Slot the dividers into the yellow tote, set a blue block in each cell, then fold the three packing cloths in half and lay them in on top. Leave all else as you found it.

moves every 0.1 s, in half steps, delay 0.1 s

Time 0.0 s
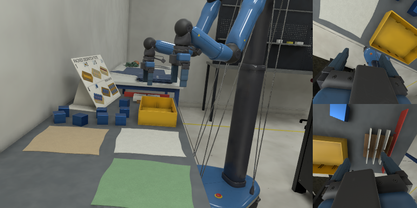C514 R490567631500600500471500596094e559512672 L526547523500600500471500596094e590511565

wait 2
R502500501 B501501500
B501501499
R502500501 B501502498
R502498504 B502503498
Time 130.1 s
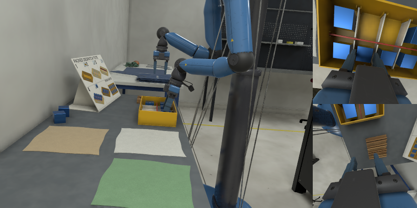C514 R508551636500600500400500499053e584516627 L517582562474597500499500600053e582514500

L486436495500498500500
L470438491500496500503
L447452485499492502500
L429466476499490502504
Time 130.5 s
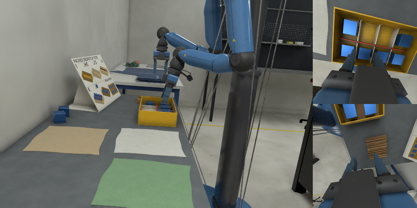C514 R508551636500600500400500499053e584516627 L511571559474596499496500600053e583515504

L420472475499488502500
L418474474499488502503
L418474474498488503500
L421472473498488503500
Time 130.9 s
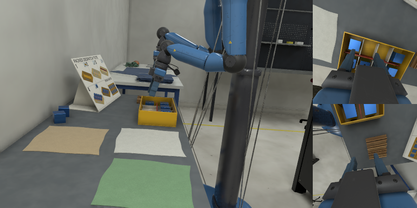C514 R508551636500600500400500499053e584516627 L491564553472596496486500599058e577517514

L420472475499488504500
L421472473499488502503
L419472472499490502500
L418472474499490502500
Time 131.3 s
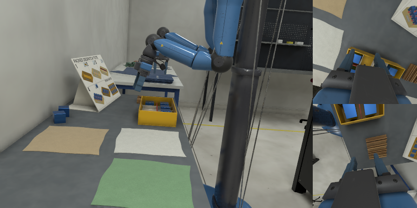C514 R508551636500600500400500499053e584516627 L473559547472596493478500598061e564518522

L420472475498488503500
L420472475498488503503
L421472473500488503500
L421472473500488503500
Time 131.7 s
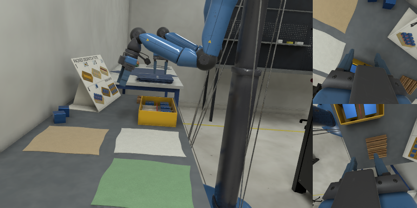C514 R508551636500600500400500499053e584516627 L457553542471595491470500596064e549517526

L421472473498488503500
L421472473498488503503
L421472476500490503500
L420472475500490503500
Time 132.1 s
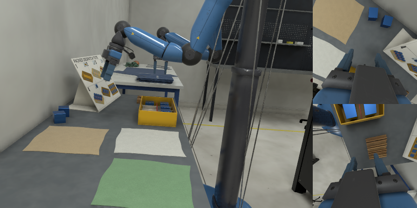C514 R508551636500600500400500499053e584516627 L437547536470595487461500592067e533512528

L420472475499488502500
L422472475499488502503
L430474478500490503500
L441478480500492503500
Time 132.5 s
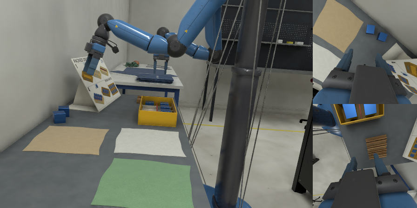C514 R508551636500600500400500499053e584516627 L421541530471594485454500589070e517504529

L459484486499494502500
L475490490499496502500
L491494496
hold
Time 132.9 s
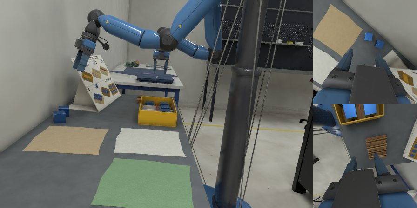C514 R508551636500600500400500499053e584516627 L416539529471594483452500587070e511500528

hold
L500500500
R500500500
R500506500e500508500 L500508500e500508500
R500518500e500520500 L500520500e502520501
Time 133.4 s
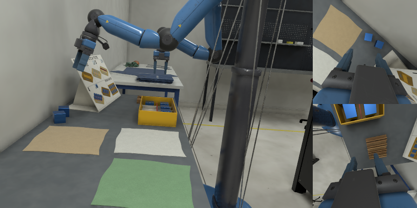C514 R508552636500600500400500499053e584517627 L416540529470594483452500588070e511501528

R500532500e500534500 L502532501e500534500
R500544500e500540500 L500542500e502542501
R500552500e503542500 L500552500e503544500
R500550500e503540500 L500550500e503542500
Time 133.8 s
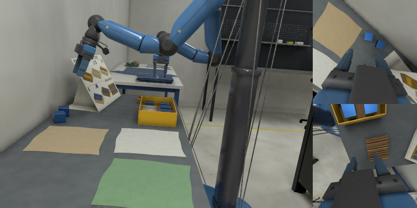C514 R508561636500600500400500499053e585525627 L416549529470594483452500588070e512509528

R500542500e503540500 L500542500e500542500
R500538500e500540500 L500538500e500540500
R502538501e500540500 L500538500e500540500
R503538500e500540500 L500540500e500542500
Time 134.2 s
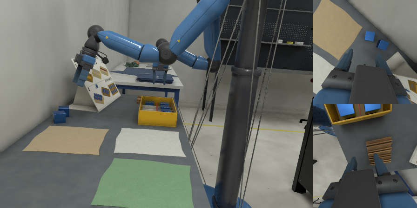C514 R508569636500600500400500499053e585534627 L416558529470594483452500588070e512518528

R501540498e500542500 L500540500e500542500
R500542500e500542500 L501542498e500542500
R500540500e500542500 L501538498e500542500
R500540500e500542500 L502538501e500542500
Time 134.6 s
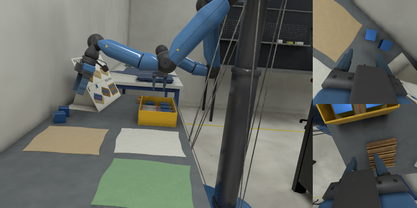C514 R508579636500600500400500499053e585543627 L416567528470594483452500588070e512528528

R500536500e497542500 L502536501e500542500
R500528500e494542501 L500530500e499540502
R500516500e497528500 L500518500e497526500
R500506500
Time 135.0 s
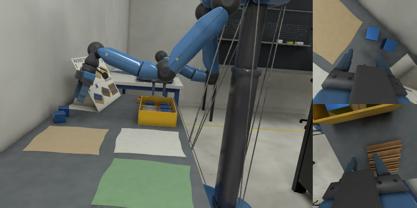C514 R508586636500600500400500499053e584551627 L416574529470594483452500588070e511536528

hold
hold
hold
hold
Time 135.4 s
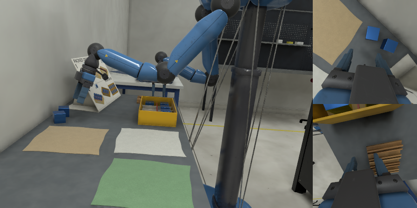C514 R508586636500600500400500499053e584551627 L416574529470594483452500588070e511535528

L492502497
L483504496
L469508492
L456512489
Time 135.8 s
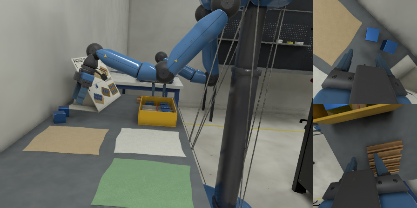C514 R508586636500600500400500499053e584551627 L414575528470594483452500588070e508533528

L444516485
L438518483
L444524485
L455532488
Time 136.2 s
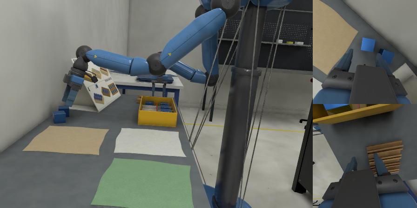C514 R508586636500600500400500499053e584551627 L401579525471594483452500587070e497523527

L473540493
L491544499
L500536500
L500522500
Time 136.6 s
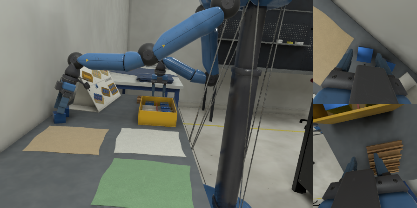C514 R508586636500600500400500499053e584551627 L397588523471594483452500587070e492516527

L500508500
hold
hold
hold
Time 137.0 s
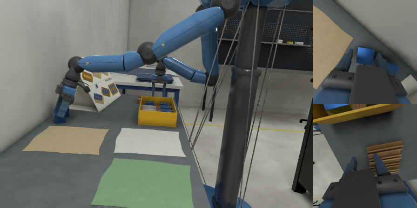C514 R508586636500600500400500499053e584551627 L397590523470594483452500588070e492516527

L500500500500500500460
L500500500500500500460
L500498500500500500460
hold
L500500500500500500460
L500500500500500500460
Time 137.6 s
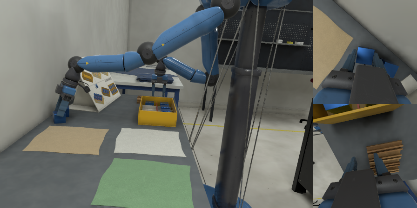C514 R508586636500600500400500499053e584551627 L397590524470594483452500588048e492516527

L501500498500500500490
L501500498502500501490
L501500498500500500490
hold
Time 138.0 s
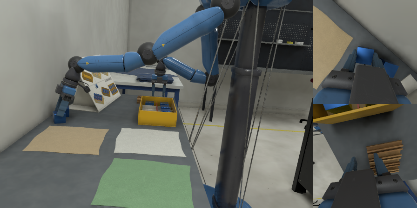C514 R508586636500600500400500499053e584551627 L397590523470594484452500588048e492516527

hold
hold
hold
L501492498
L503480500
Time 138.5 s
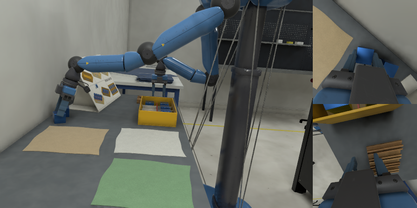C514 R508586636500600500400500499053e584551627 L397590523471594483452500588048e492516527

L502456501
L508442503
L523438506500502503500
L540446513500506500500
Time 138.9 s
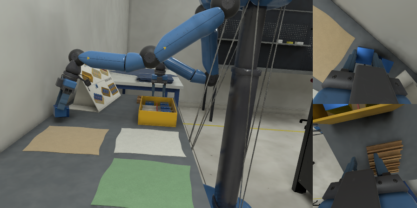C514 R508586636500600500400500499053e584551627 L400577524469594484453500588048e497522527

L559464520500508500500
L572480526500510500500
L580488529500512500500
L581486528500512500500
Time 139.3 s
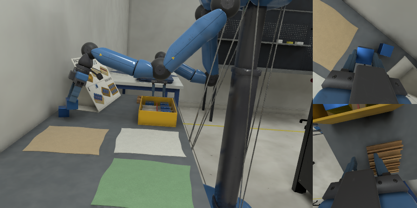C514 R508586636500600500400500499053e584551627 L416573530468594487460499592048e510534528

L581486528500512500500
L580486529500512500500
L580488529500512500500
L580488529500512500500
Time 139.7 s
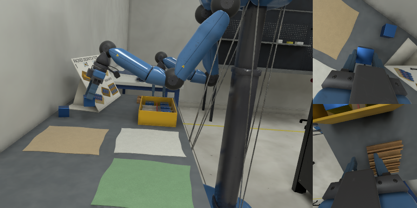C514 R508586636500600500400500499053e584551627 L431570535467594489468499595048e525543529

L580488529498512499500
L580488529498512499500
L578492531500512500500
L577498533500512500500
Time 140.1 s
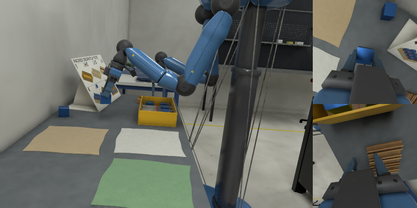C514 R508586636500600500400500499053e584551627 L451568542466594492477500597048e538549528

L579500534500512500500
L579500534501512498500
L579500534501512498500
L579500534500512500500
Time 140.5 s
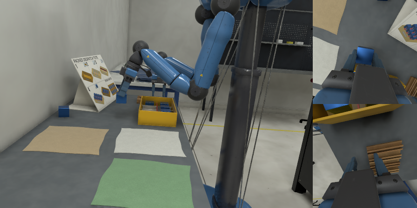C514 R508586636500600500400500499053e584551627 L468568550466594496486500599048e551552527

L579500534500512500500
L579500534500512500500
L579500534500512500500
L575502533500512500500
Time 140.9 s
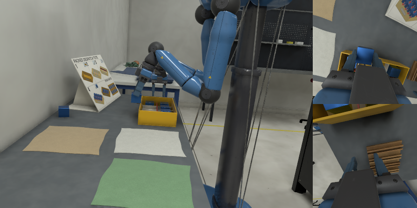C514 R508586636500600500400500499053e584551627 L486568557465594498495500600048e564553522

L564512528501508498500
L548522522501506498500
L530524514
L514518508
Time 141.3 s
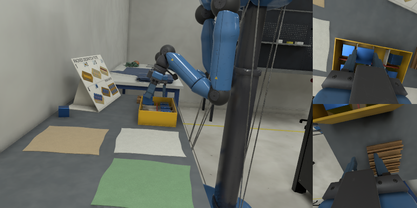C514 R508586636500600500400500499053e584551627 L495572561465594500499500600048e571553517

L505510503
hold
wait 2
L502498501
L502502501
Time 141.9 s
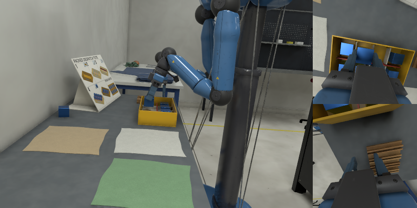C514 R508586636500600500400500499053e584551627 L495573561466594500499500600048e572553516

L500506500
L500510500
L500510500
L502510501
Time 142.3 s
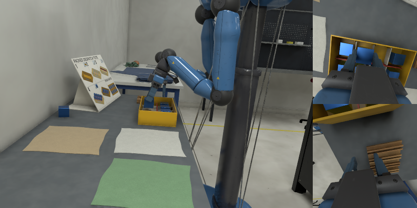C514 R508586636500600500400500499053e584551627 L495576561466594500499500600048e572553516

L502508501
L500508500
L500510500
L500510500
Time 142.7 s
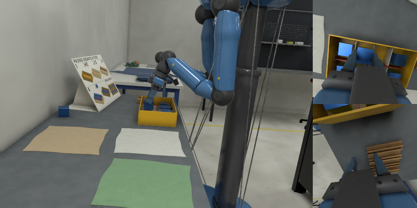C514 R508586636500600500400500499053e584551627 L495578561466594500499500600048e573553515

L503510500
L503508500
L500508500
L499508502
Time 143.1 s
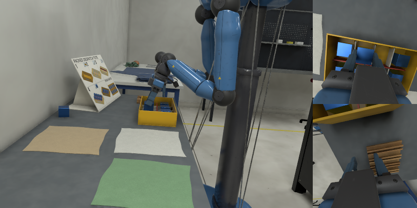C514 R508586636500600500400500499053e584551627 L495581561466594500499500600048e574552514

L500510500
L500510500
L500508500
L502508501
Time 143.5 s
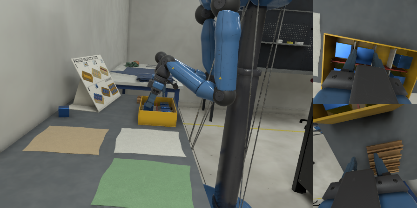C514 R508586636500600500400500499053e584551627 L495583561466594500499500600048e575552514

L503510500
L501510498
L500508500
L500508500
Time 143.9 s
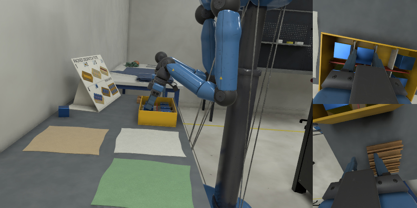C514 R508586636500600500400500499053e584551627 L495586561466594500499500600048e575552513

L500510500
L500510500
L502508501
hold
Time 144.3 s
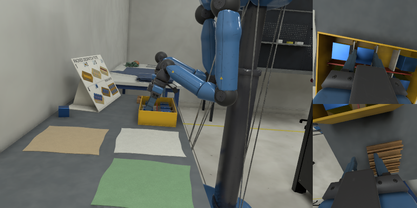C514 R508586636500600500400500499053e584551627 L495588561466594500499500600048e576552513

L501500498
hold
L500498500
hold
L500498500497500500510
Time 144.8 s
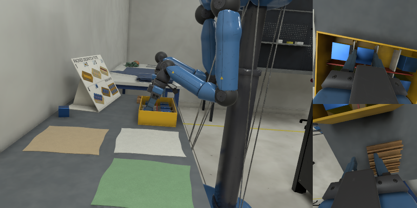C514 R508586636500600500400500499053e584551627 L495588561466594500499500600048e576552513

L500500500497500500505
L502498501500500500500
hold
hold
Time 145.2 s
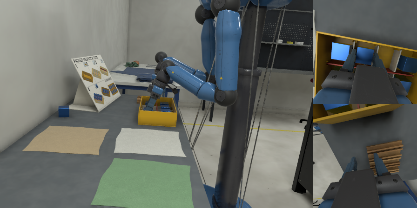C514 R508586636500600500400500499053e584551627 L495588562465594499499500600053e576552513

hold
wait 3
L500500500
L500502500
hold
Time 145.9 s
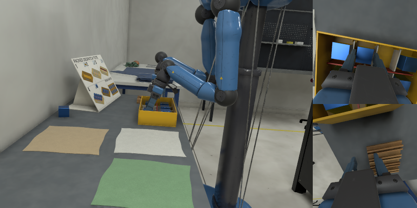C514 R508586636500600500400500499053e584551627 L495588561466594499499500600053e576552513

hold
hold
L500490500
L500476500
L500456500
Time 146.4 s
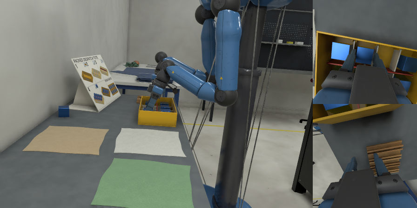C514 R508586636500600500400500499053e584551627 L495587561466594499499500600053e575552513

L497442498500500500503
L478446489500498500500
L456458479500494503506
L435476471499492504500
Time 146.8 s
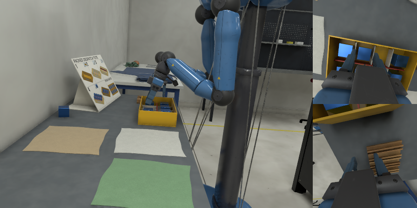C514 R508586636500600500400500499053e584551627 L490575559465594499497500600059e571553518

L422492465499490504503
L417498461499490504500
L417498461499490504504
L417496461499490504500
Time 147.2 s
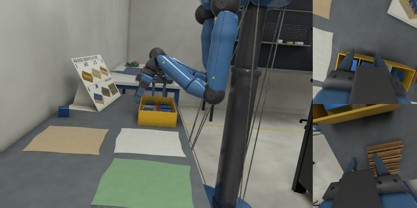C514 R508586636500600500400500499053e584551627 L475574552463593497491500600066e561553523

L417496461498490506503
L417496461498488506500
L416498463499488504500
L414500473499490504500
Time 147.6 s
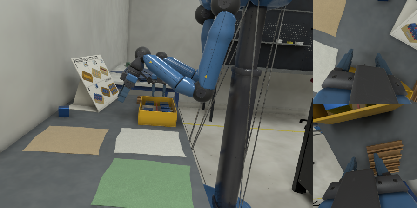C514 R508586636500600500400500499053e584551627 L457573543460591493483500598069e548552526

L413502485500490503500
L412504496499490502500
L412506504499492502500
L411506505499492502500
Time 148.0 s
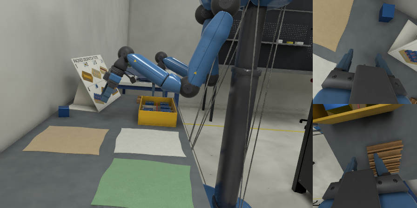C514 R508586636500600500400500499053e584551627 L437574541459591490475500597069e532547529

L411506505500490500500
L411506505502490501500
L412508504502492501500
L412508506500492500500
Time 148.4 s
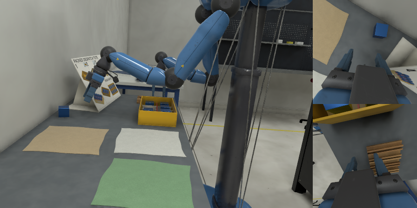C514 R508586636500600500400500499053e584551627 L417576541460591487469500595069e515537532

L414510510499494502500
L420516517500496503500
L428524522
L450536519
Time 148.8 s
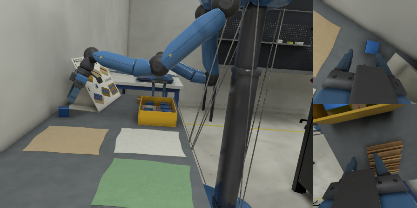C514 R508586636500600500400500499053e584551627 L399579543461591485465500593069e498523536

L476548513
L494546508
L499532504
L500518503
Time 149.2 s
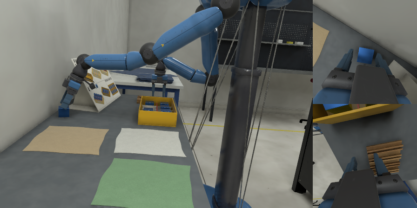C514 R508586636500600500400500499053e584551627 L394588545461591485465500594069e493515537

hold
hold
hold
L503500500500500500460
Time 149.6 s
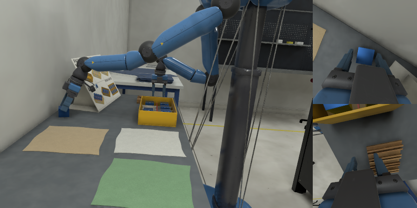C514 R508586636500600500400500499053e584551627 L394590546460591485465500594069e493515538

L501500498500500500460
L500500500500500500460
hold
hold
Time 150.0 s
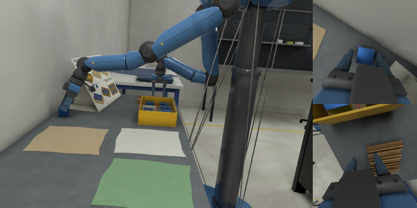C514 R508586636500600500400500499053e584551627 L394590546460591485465500594056e493515538

L500500500500500500460
L501500498500500500490
L501500498500500500490
L501500498500500500490
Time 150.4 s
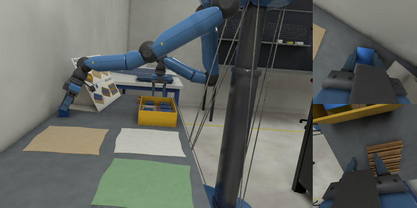C514 R508586636500600500400500499053e584551627 L394590546460591486465499594048e493515538

hold
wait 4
L501490498
L501478498
L502454501500500500500
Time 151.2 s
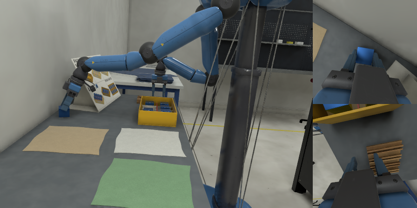C514 R508586636500600500400500499053e584551627 L394587545461591485465500594048e494517537

L509436501
L524432497
L542438493
L562450488
